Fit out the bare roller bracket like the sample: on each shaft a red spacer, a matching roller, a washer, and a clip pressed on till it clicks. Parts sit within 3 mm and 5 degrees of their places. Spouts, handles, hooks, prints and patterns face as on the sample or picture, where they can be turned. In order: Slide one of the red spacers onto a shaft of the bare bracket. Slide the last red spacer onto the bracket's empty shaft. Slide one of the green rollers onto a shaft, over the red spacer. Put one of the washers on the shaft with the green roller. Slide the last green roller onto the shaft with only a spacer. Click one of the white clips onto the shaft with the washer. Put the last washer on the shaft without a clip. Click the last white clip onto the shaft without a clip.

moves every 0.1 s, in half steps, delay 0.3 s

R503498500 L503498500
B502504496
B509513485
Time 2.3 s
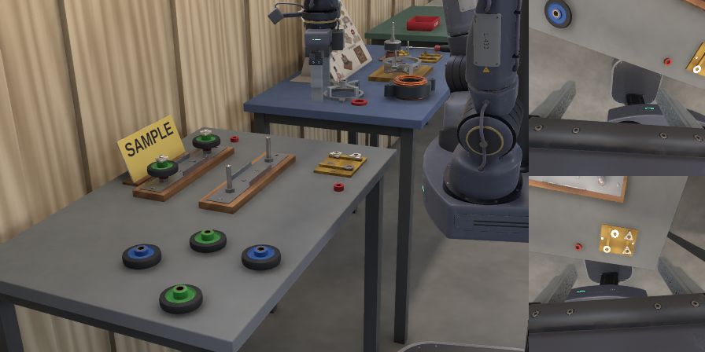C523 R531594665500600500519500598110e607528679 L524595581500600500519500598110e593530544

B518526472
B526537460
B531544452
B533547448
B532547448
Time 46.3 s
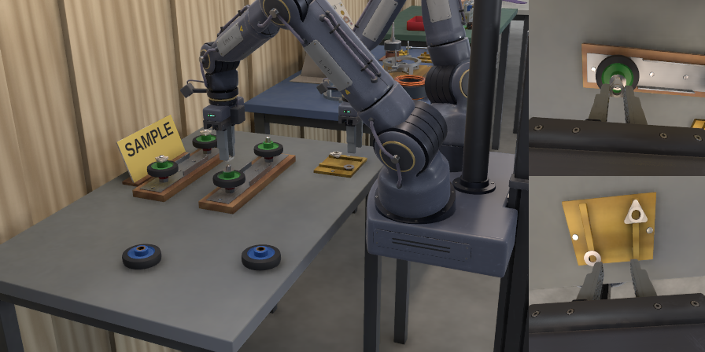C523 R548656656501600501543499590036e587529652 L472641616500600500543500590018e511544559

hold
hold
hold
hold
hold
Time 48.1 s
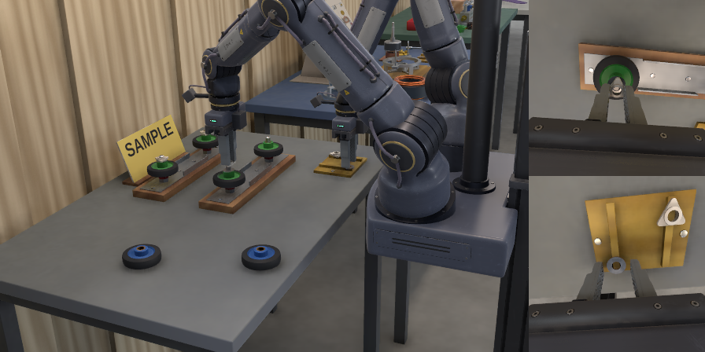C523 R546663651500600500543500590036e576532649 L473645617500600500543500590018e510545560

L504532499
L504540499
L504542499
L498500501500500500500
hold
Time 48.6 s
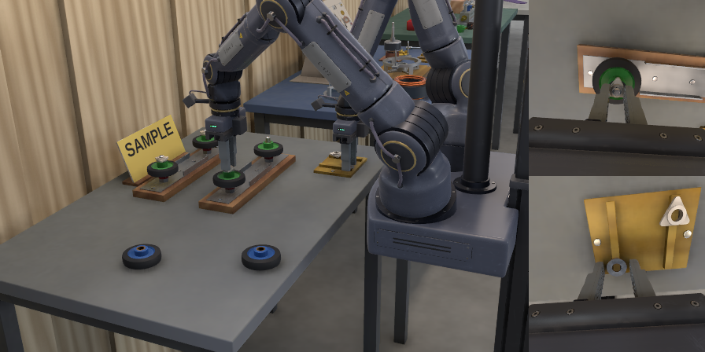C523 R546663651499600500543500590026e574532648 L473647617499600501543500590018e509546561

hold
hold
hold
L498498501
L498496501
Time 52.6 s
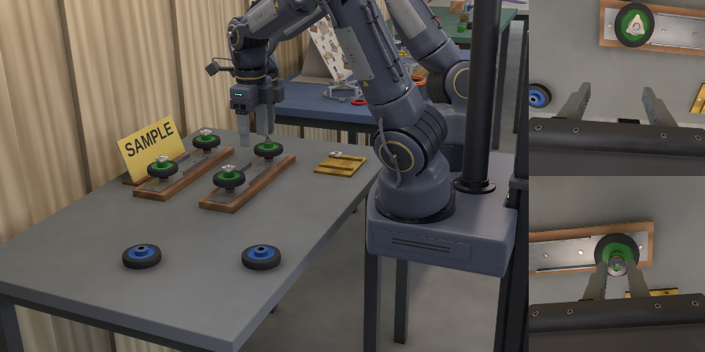C523 R495644664500600500543500590026e559541651 L488626602499600501543500590069e529533543

hold
R503500498
R503502498499500498500
R502504499
R502506499
R502506499
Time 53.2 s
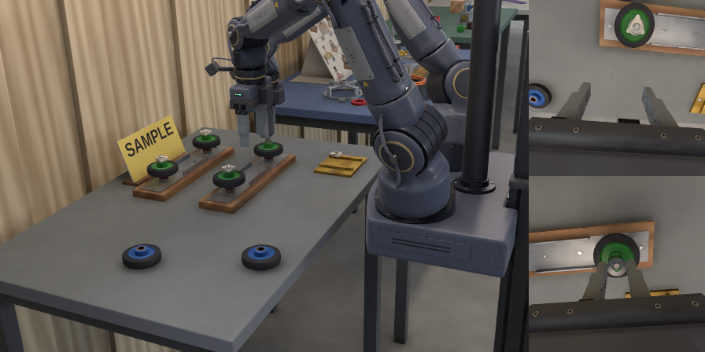C523 R495645664500600500543500590026e559541651 L488626602499600501543500590069e529533543

R503506500
R503510500
R502514499
R502512499
R502508499
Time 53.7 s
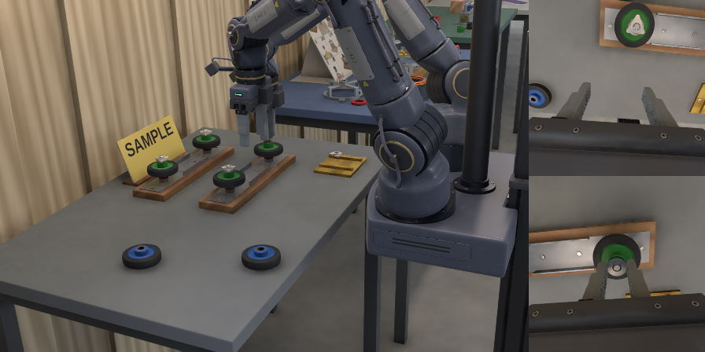C523 R495647664501600500543500590026e558542651 L488626602499600501543500590069e529533543

hold
hold
R503500500500500500510
hold
hold
hold
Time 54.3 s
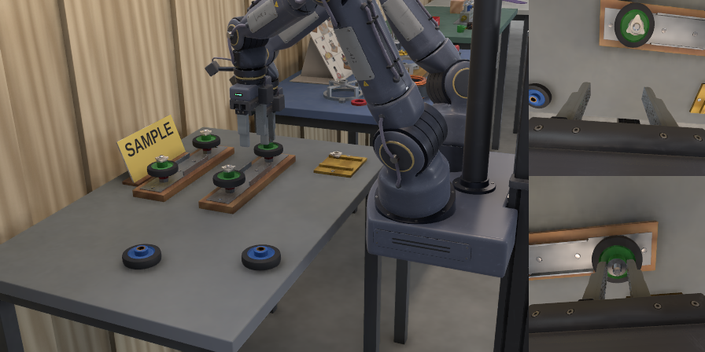C523 R495649664501600500543500590026e557543651 L488626602499600501543500590069e529533543

R502496499
R502484499
R503472500501500502490
R520466503
R542468507
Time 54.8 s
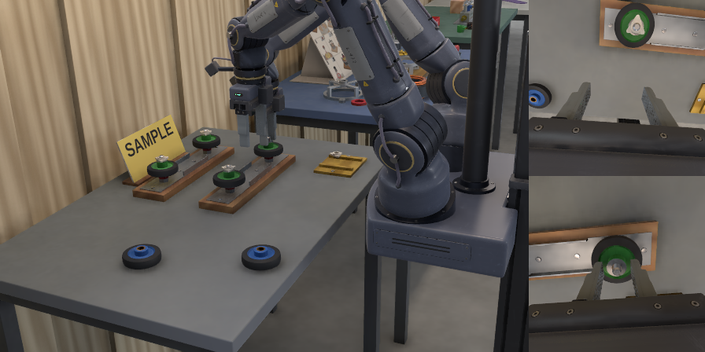C523 R495649664501600500543500590036e557543651 L488626602499600501543500590069e529533543

R569482515e549468507
R590498519e557468511
R601510521e559472517
R603518520e557476521
R600526520e549482521
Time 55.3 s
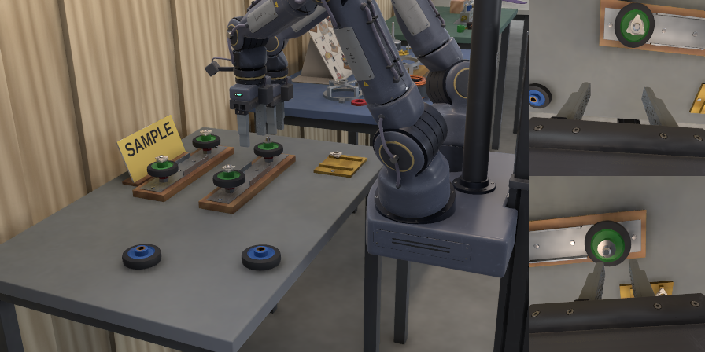C523 R508643667500600500543500590026e569535653 L488626602499600501543500590069e529533543

R597534519e541488520
R586538517e528494519
R568536513e513498515
R547530508499500498500e501502509
R528520505
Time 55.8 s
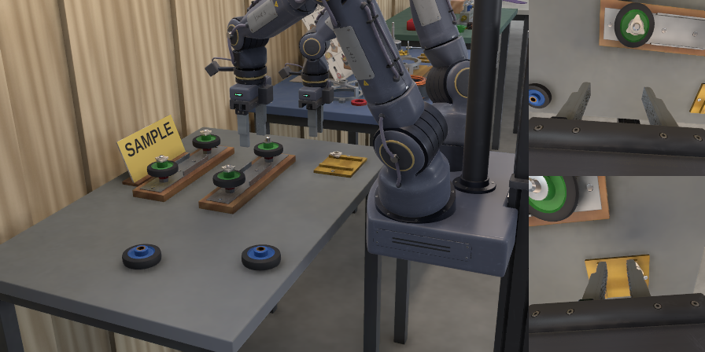C523 R531649671500600500543500590026e581531658 L489626602499600501543500590069e529533543

R513510501
R504502499
hold
hold
R502512499
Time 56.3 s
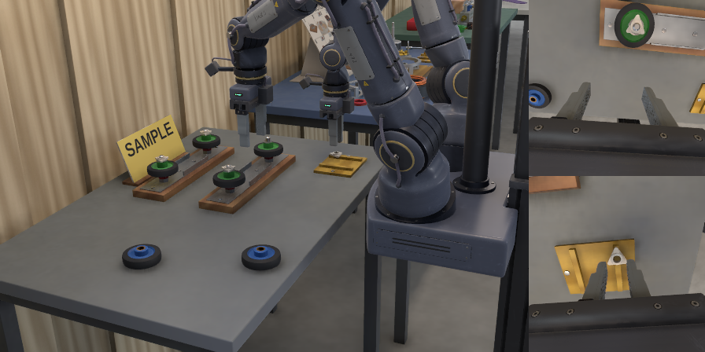C523 R540655673500600500543500590026e581531660 L488626602499600501543500590069e529533543

R503524500
R501528502
R501526502
R502520499
R502512499
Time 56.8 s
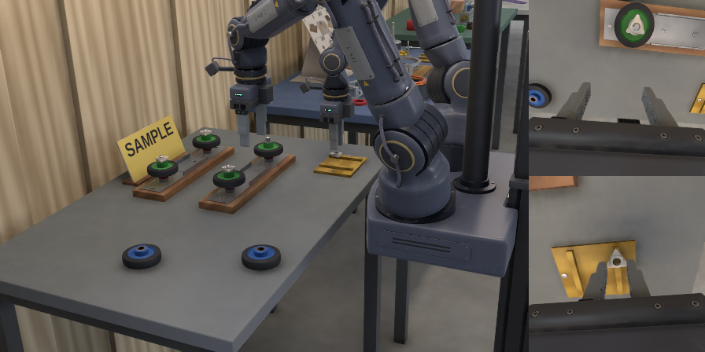C523 R540659673501600500543500590026e577533660 L488626602499600501543500590069e529533543

hold
hold
R502498499501500502474
hold
hold
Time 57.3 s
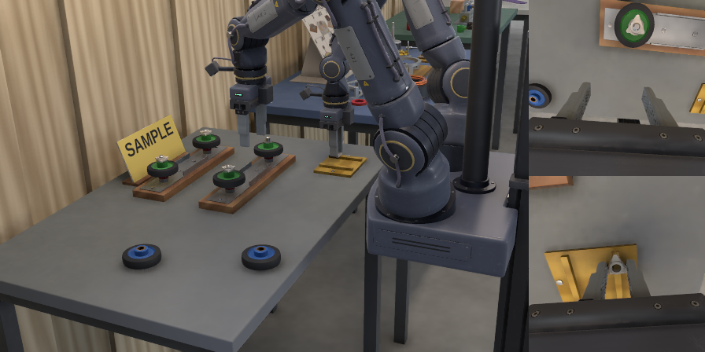C523 R540662673500600500543500590026e574534661 L488626602499600501543500590069e529533543

hold
hold
hold
hold
hold
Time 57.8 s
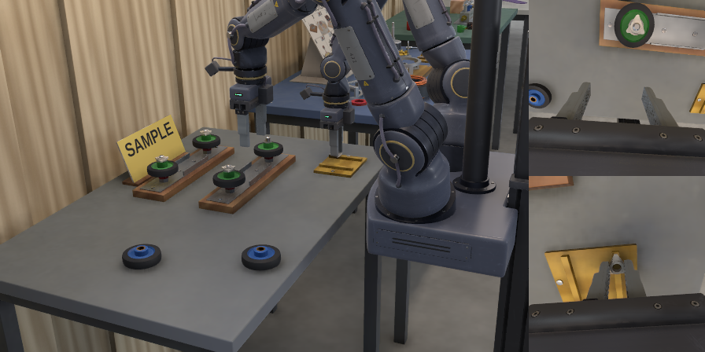C523 R540662673500600500543500590018e574534661 L488626602499600501543500590069e529533543

R502486499
R497470500
R482448496
R463434492
R442434487
R424442483
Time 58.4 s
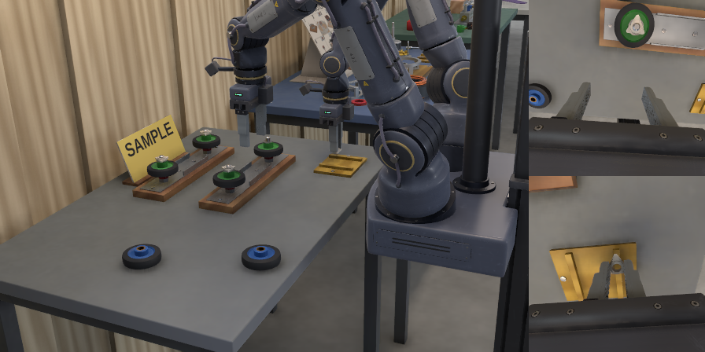C523 R538656673500600500543500590018e579532660 L489626602499600501543500590069e529533543

R413454481
R409462479
R407472480
R407480480
R414490483
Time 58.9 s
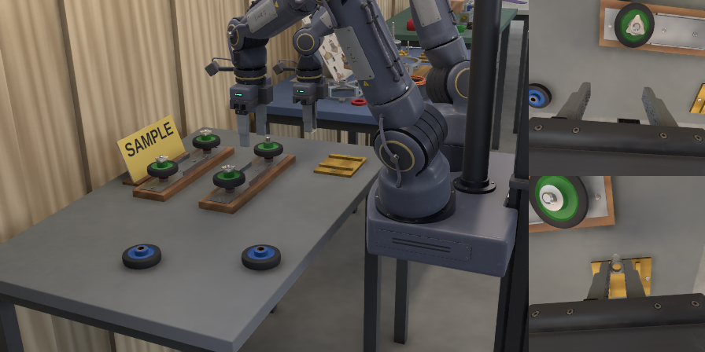C523 R515641668500600500543500590018e576532655 L488626602499600501543500590069e529533543

R430498484
R450504489
R471506494
R488504496
hold
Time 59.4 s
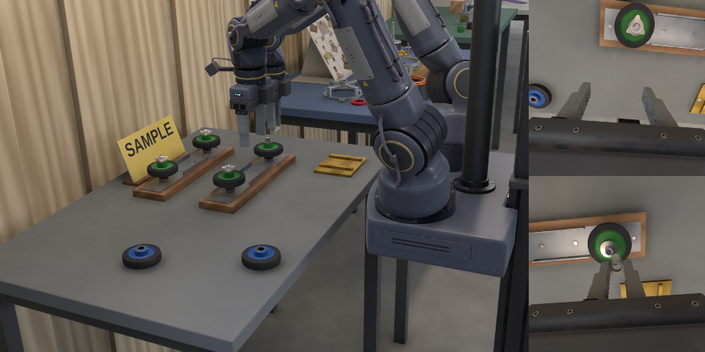C523 R497640664500600500543500590018e562539651 L488626602499600501543500590069e529533543

hold
R503498500
hold
R501508502
R500516500
R500518500
R502514499
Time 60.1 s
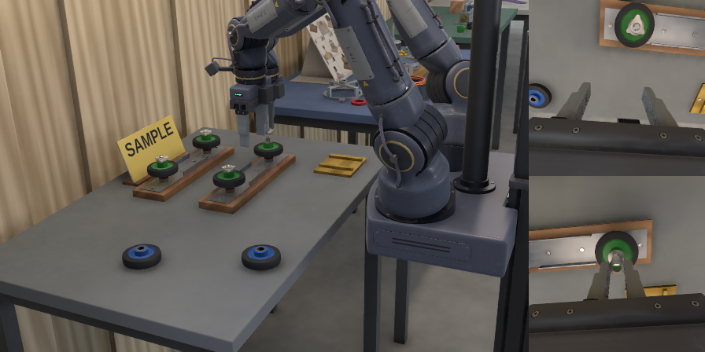C523 R495641664500600500543500590018e560540651 L488626602499600501543500590069e529533543

R503514500
R503518500
R503526500
R503538500
R501532502
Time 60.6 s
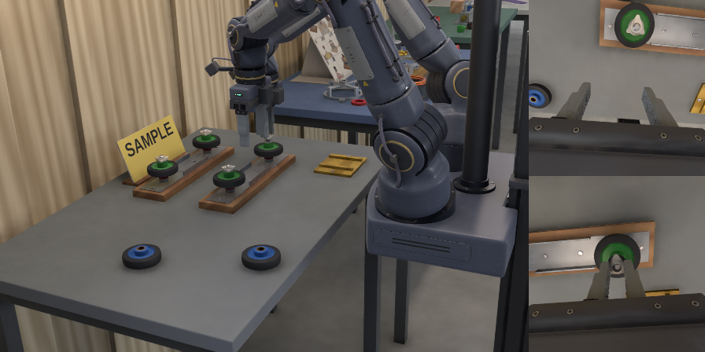C523 R495645664500600500543500590018e558541651 L489626602499600501543500590069e529533543

R501538502
R501540502
R501538502
R501526502
R501512502
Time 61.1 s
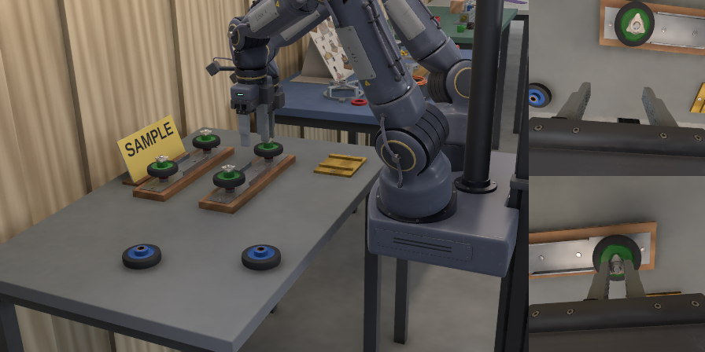C523 R495647664500600500543500590018e557543651 L489626602499600501543500590069e529533543

R501502502
R500496500
R500494500
hold
hold
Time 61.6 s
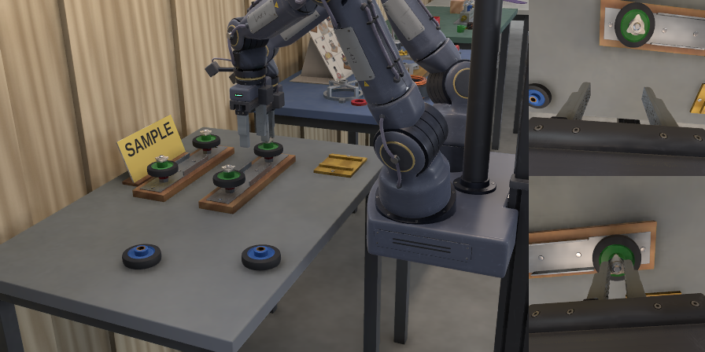C523 R495647664501600500543500590018e557543651 L488626602499600501543500590069e529534543

hold
R500496500
R500498500500498500510
R500498500500498500508
R500500500501500502500
hold
R503500500
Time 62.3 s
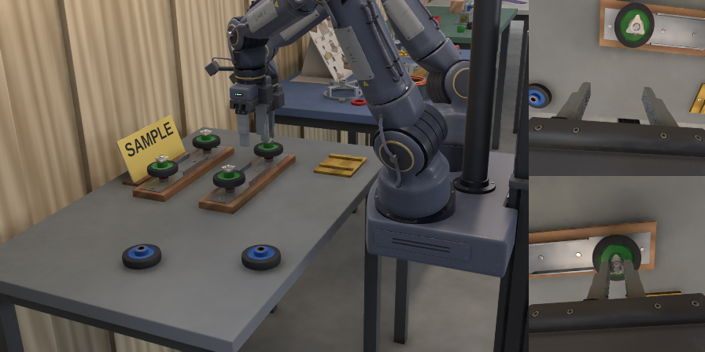C523 R495647664501600500542500591018e557542652 L488626602499600501543500590069e529533543

hold
hold
hold
hold
hold
